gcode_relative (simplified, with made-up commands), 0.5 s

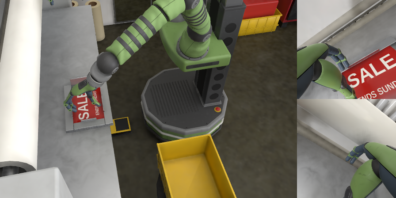R 660 81 1181, 0 0 -100, 100 0 0, 118, tips 15 -28 141, 23 110 144, 6 110 144. L 639 569 994, 0 0 -100, -100 0 0, 80, tips 15 7 144, 24 -89 144, 6 -88 143. Camera 548 1368 1930, -13 -64 -76, -98 21 -1

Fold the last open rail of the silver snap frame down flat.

T2 G91 G1 X0.1 Y-112.3 Z8.0
